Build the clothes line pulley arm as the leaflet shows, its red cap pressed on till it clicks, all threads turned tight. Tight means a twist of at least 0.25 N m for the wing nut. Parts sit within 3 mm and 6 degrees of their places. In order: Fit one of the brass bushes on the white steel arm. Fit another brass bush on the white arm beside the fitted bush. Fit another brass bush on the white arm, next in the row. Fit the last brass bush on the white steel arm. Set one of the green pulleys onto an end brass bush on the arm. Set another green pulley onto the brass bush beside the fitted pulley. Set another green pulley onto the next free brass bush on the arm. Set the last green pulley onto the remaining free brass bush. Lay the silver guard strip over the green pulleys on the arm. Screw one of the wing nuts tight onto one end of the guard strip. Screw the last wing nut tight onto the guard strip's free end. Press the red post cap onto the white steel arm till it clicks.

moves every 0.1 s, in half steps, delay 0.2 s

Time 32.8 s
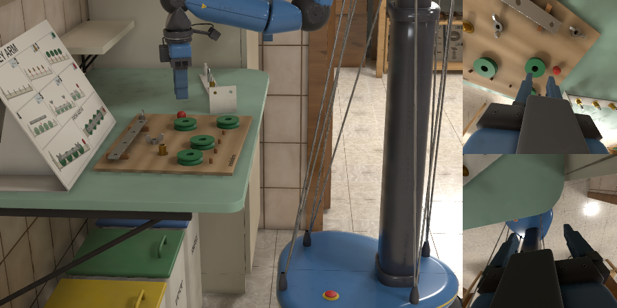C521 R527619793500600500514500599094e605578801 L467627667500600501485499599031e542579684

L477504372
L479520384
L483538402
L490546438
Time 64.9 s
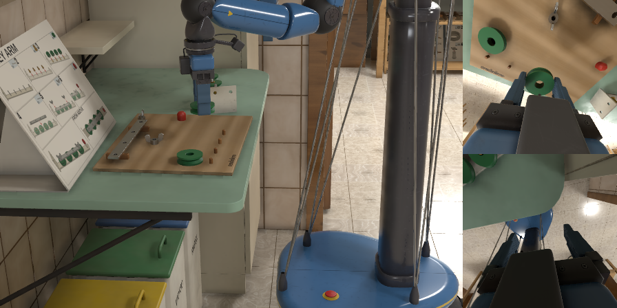C521 R527619793500600500514500599094e605578801 L482627655500600499485501599055e554582686

L507502628
L509502628
L509502628
L507502628
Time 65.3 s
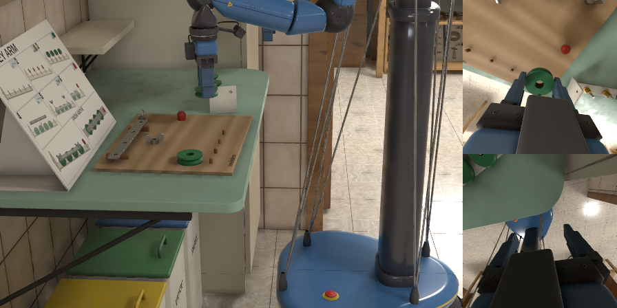C521 R527619793500600500514500599094e605578801 L483627683500600499485501599055e562582690

L507500628
L507500630
L509502630
L509504626
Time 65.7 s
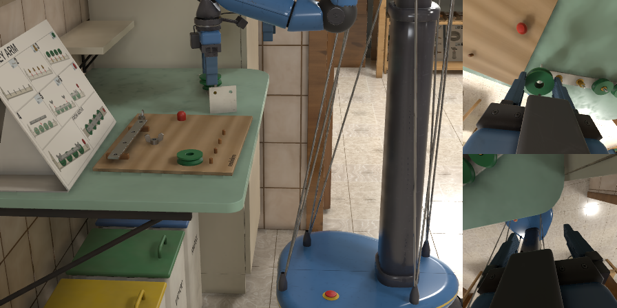C521 R527619793500600500514500599094e605578801 L485627715500600499485501599055e561582692

L507520616
L505538598
L504546560
L502544526
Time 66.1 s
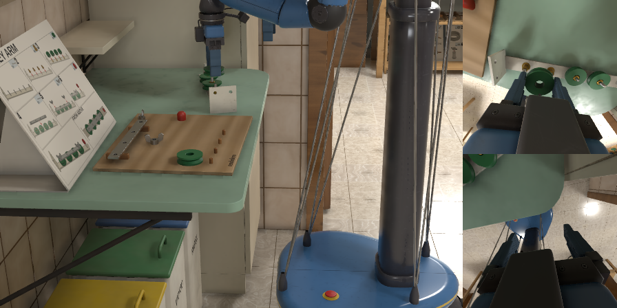C521 R527619793500600500514500599094e605578801 L487631736500600499485501599055e555582696

L502528506
hold
hold
L500500500
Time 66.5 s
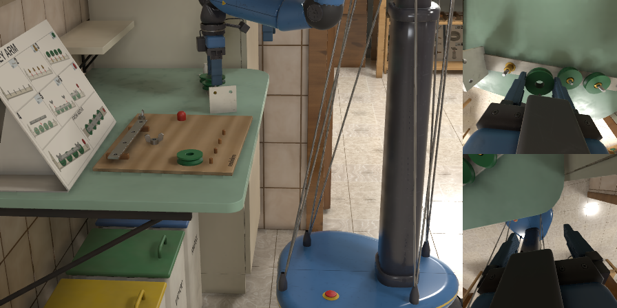C521 R527619793500600500514500599094e605578801 L487637739500600500485500599055e555582697

hold
hold
hold
L500502502
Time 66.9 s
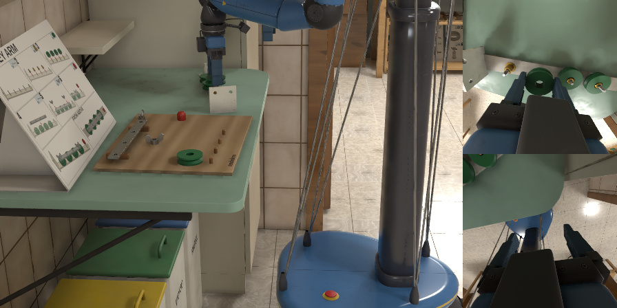C521 R527619793500600500514500599094e605578801 L487637739500600500485500599055e555582697

L500506502
L500514502
L500520502
L500522500
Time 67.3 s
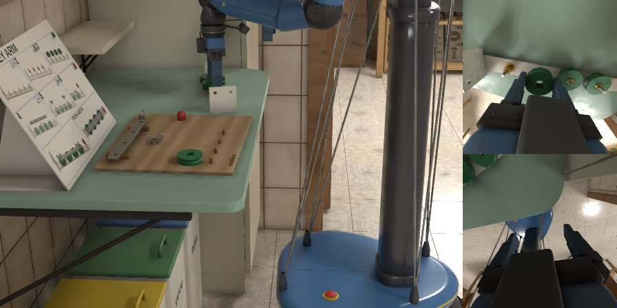C521 R527619793500600500514500599094e605578801 L487640739500600500485500599055e555581697

L500524500
L500524500
L500520500
L500512500
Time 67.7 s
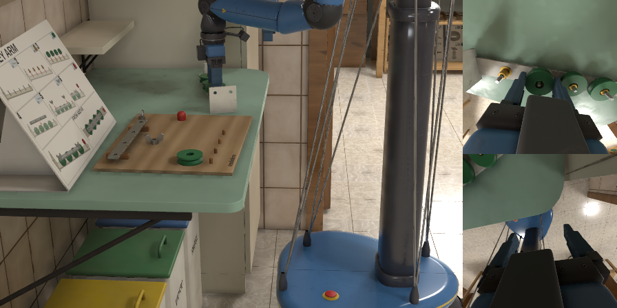C521 R527619793500600500514500599094e605578801 L487644740500600500485500599055e554581697

hold
hold
L500500500500500500510
L500500500500500500507
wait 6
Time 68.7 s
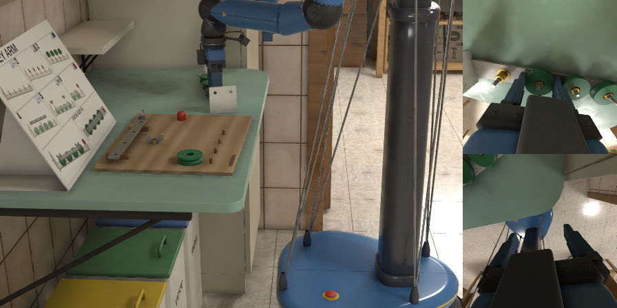C521 R527619793500600500514500599094e605578801 L487646740500600500485500599055e554581697

hold
hold
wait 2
L500474500
L500446496
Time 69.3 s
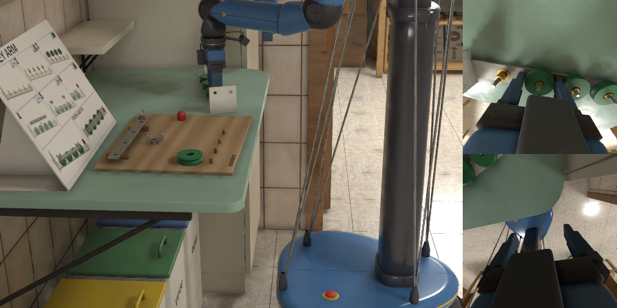C521 R527619793500600500514500599094e605578801 L487646740500600500485500599062e554581697

L498422478
L496412452
L492440414
L489476382
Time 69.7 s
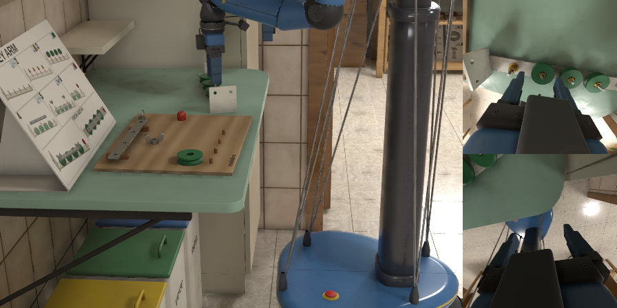C521 R527619793500600500514500599094e605578801 L486630734500600500485500599062e556582696

L489496366
L487500364498500500504
L487502364
L487502366498500500506
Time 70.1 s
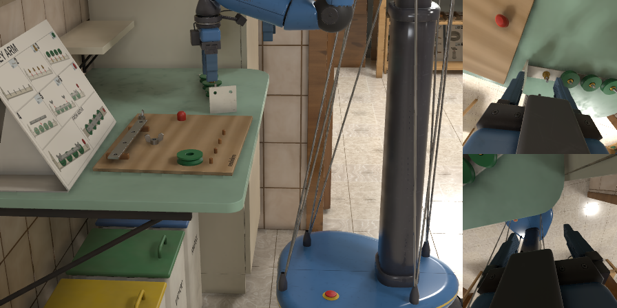C521 R527619793500600500514500599094e605578801 L483627703500600501485499599062e561582692

L487502364
L487500364
L487500364
L487502362498500500504
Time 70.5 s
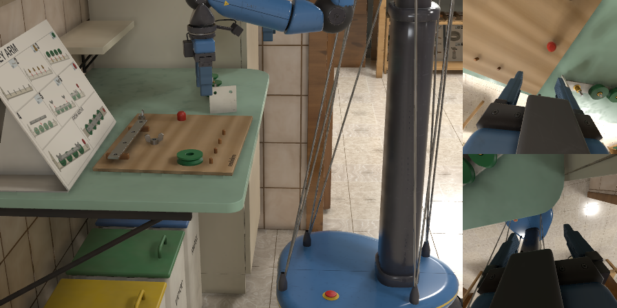C521 R527619793500600500514500599094e605578801 L481627677500600501485499599068e558582690

L487502362
L487500364
L485500364
L487504364
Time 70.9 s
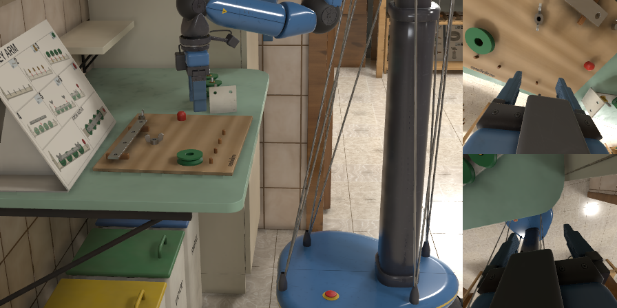C521 R527619793500600500514500599094e605578801 L477627644500600501485499599072e548580682

L489518374
L489534392
L492546430
L498546470
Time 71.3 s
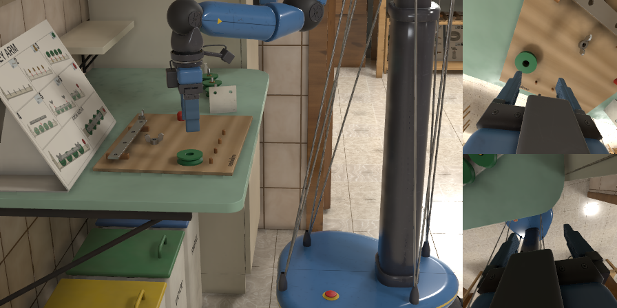C521 R527619793500600500514500599094e605578801 L475631621500600501485499599072e538575669

L500530492
hold
hold
hold
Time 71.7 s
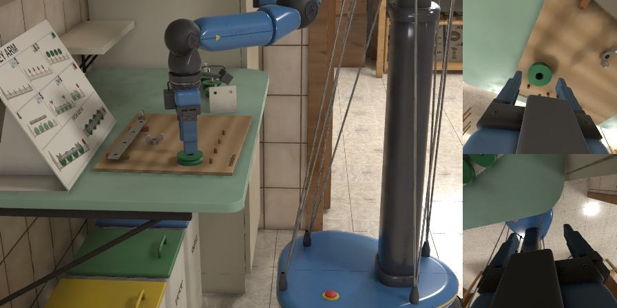C521 R527619793500600500514500599094e605578801 L475638617500600500485500599072e536574667

hold
hold
hold
L502514500
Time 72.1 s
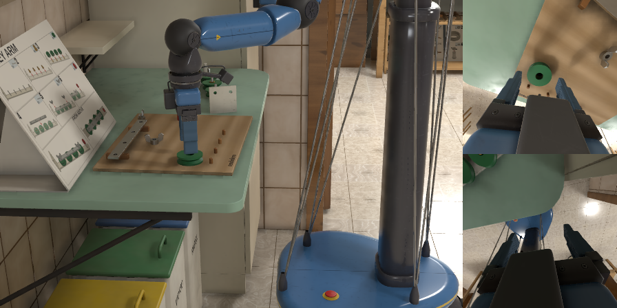C521 R527619793500600500514500599094e605578801 L475638617500600500485500599072e536574667

L502530500
L502536500
L500532500
L500518500
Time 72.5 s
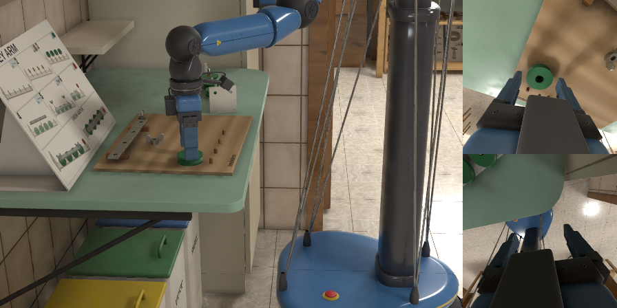C521 R527619793500600500514500599094e605578801 L475643617500600500485500599072e536574667

hold
hold
L500498500500502500477
hold
hold
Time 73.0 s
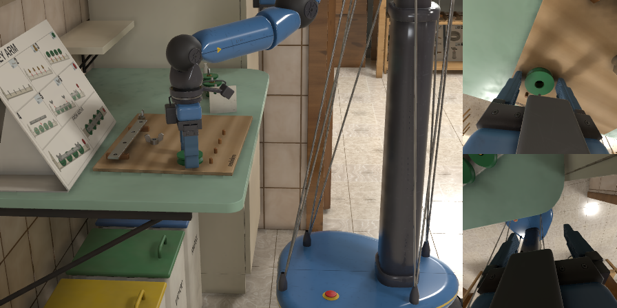C521 R527619793500600500514500599094e605578801 L475646617500600500485500599072e536574667

hold
hold
hold
hold
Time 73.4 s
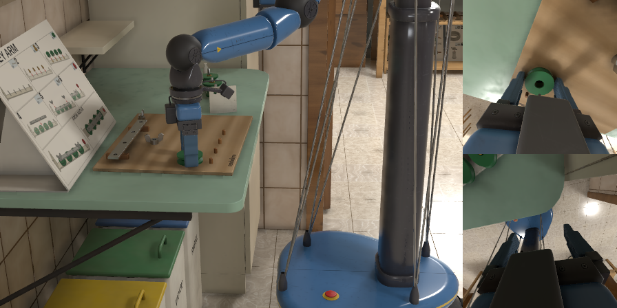C521 R527619793500600500514500599094e605578801 L475646617500600500485500599056e536574667

L502500500500500500492
hold
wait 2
L500476500
L500448504
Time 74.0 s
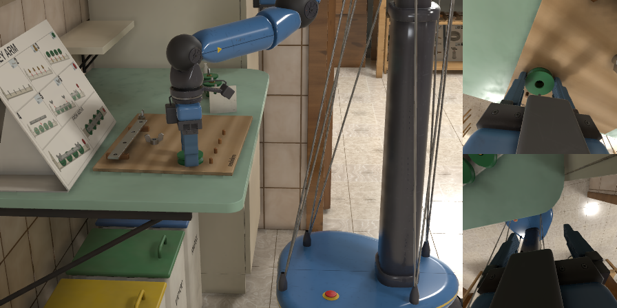C521 R527619793500600500514500599094e605578801 L475646617500600500485500599055e536574667

L502422518
L506410540
L512436580
L517474616
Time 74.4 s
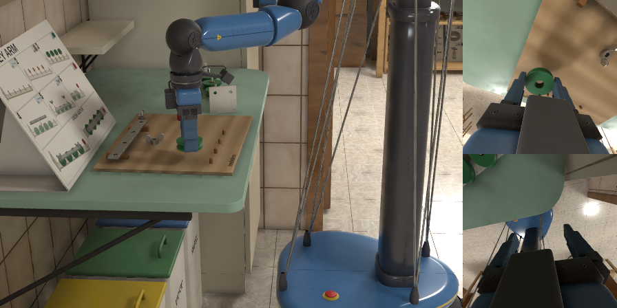C521 R527619793500600500514500599094e605578801 L475632619500600500485500599055e539576670

L519494630
L519500630
L519502632
L519502630
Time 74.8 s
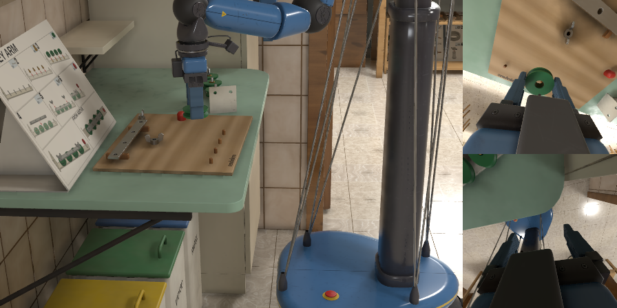C521 R527619793500600500514500599094e605578801 L479626644500600499485501599055e550581683

L519502630
L519502632
L519502632
L519502632
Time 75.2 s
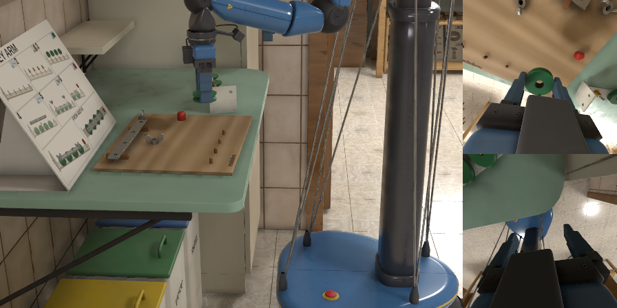C521 R527619793500600500514500599094e605578801 L483626673500600499485501599055e561582690

L519502632
L517502630
L517512624
L515524610
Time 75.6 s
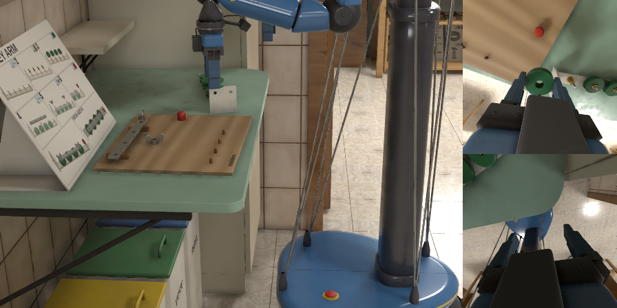C521 R527619793500600500514500599094e605578801 L487626701500600499485501599055e565582691

L510536572
L506542534
L502528512
hold
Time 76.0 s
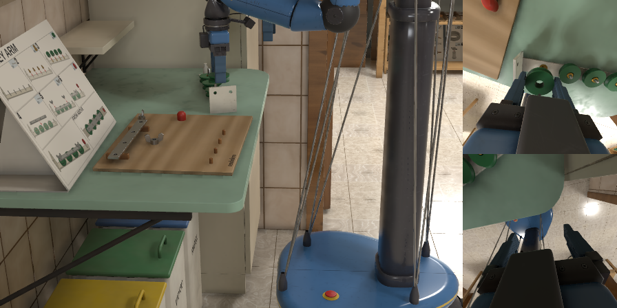C521 R527619793500600500514500599094e605578801 L490632721500600499485501599055e564582691

hold
hold
hold
L498504500
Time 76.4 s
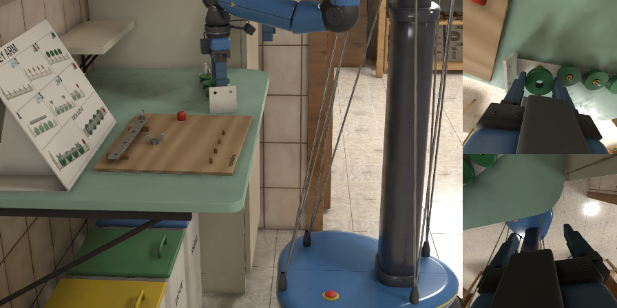C521 R527619793500600500514500599094e605578801 L490635722500600500485500599055e564582691

L498508500
L498516500
L498524500
L500528500
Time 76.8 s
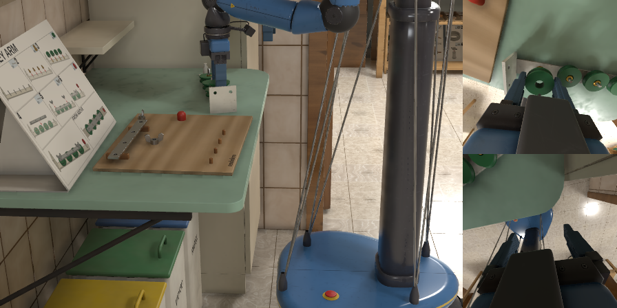C521 R527619793500600500514500599094e605578801 L490637722500600500485500599055e564582691

L500530500
L500530500
L500528500
L500516500
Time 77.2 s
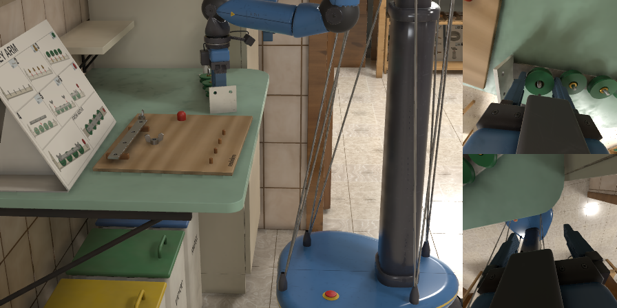C521 R527619793500600500514500599094e605578801 L490644722501600500485500599055e563582691

hold
hold
L500500500500500500510
L500500500500500500506
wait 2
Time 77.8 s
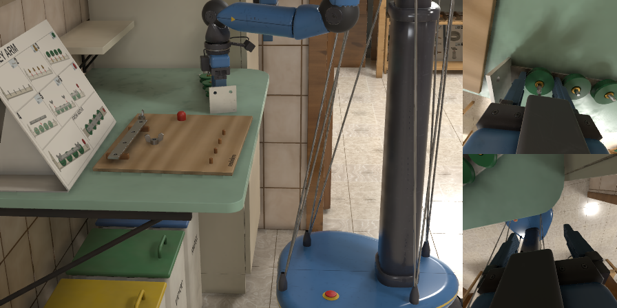C521 R527619793500600500514500599094e605578801 L490646722500600500485500599055e563582691

hold
hold
hold
hold
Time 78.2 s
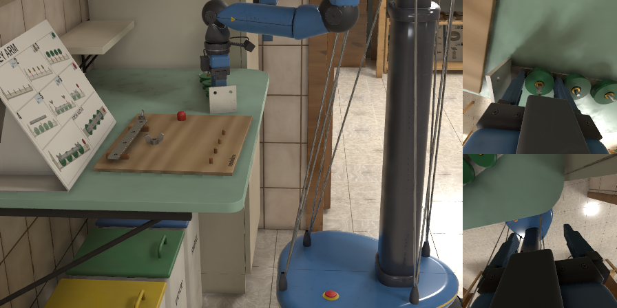C521 R527619793500600500514500599094e605578801 L490646722500600500485500599061e563582691

L502474500
L498446498
L488424482500508500500
L476414462500520500500
L454440432500540500500
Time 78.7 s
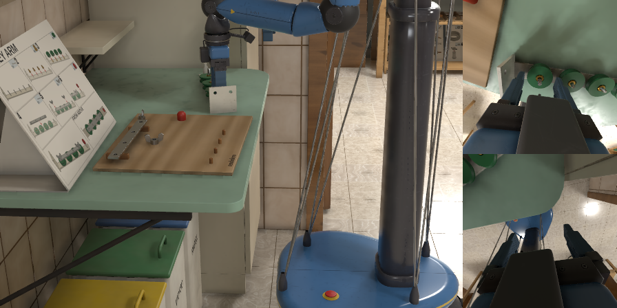C521 R527619793500600500514500599094e605578801 L489635720500600500488500599061e563582691

L435476404500558500493
L429496392498570500500
L429500392498578500487
L429500394498584500500
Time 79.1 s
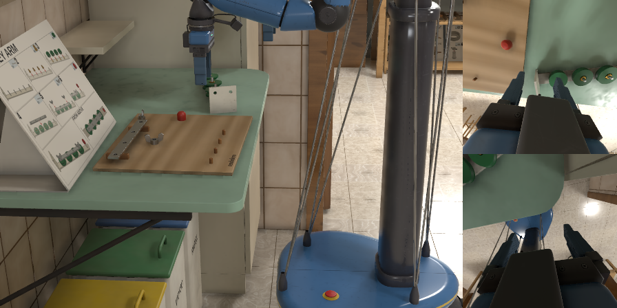C521 R527619793500600500514500599094e605578801 L476627701500600501528499596061e555582692

L431500394498588500486
L429500392498590500500
L427500390498590502500
L427502388500586502500
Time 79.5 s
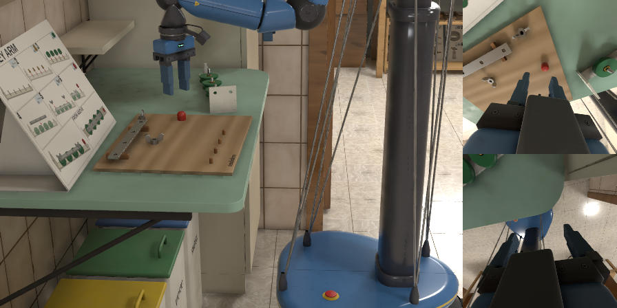C521 R527619793500600500514500599094e605578801 L460627678500600500581499559042e539578687

L427502388498580500500
L431514396498570500500
L439532408498558502497
L460544440498536502497
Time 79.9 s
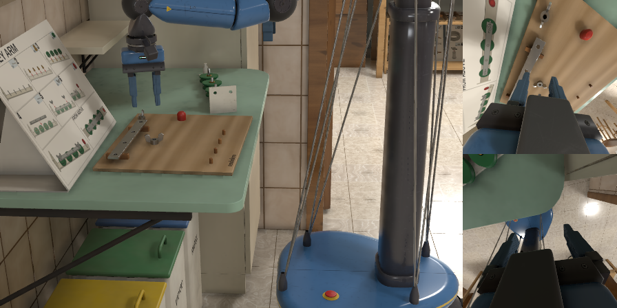C521 R527619793500600500514500599094e605578801 L445629654501600501600499503042e521569677

L482548474500516502497
L496534494500506502497
hold
L500500502498500500500
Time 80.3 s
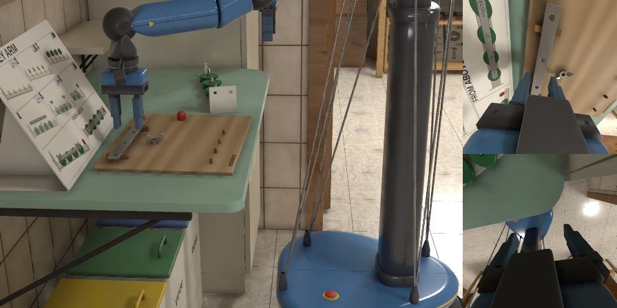C521 R527619793500600500514500599094e605578801 L439638645500600501599500485039e513563672

hold
hold
hold
L498522498
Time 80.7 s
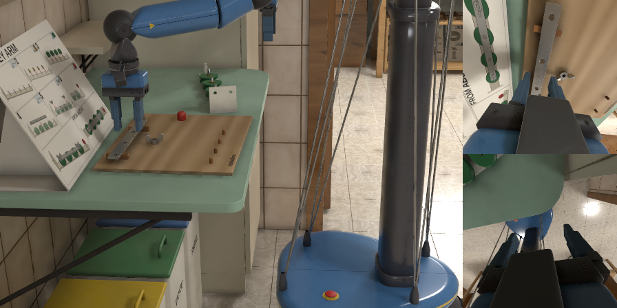C521 R527619793500600500514500599094e605578801 L439638646500600500599500485039e513563672

L498538498500502500475
L500526498
hold
L500500500
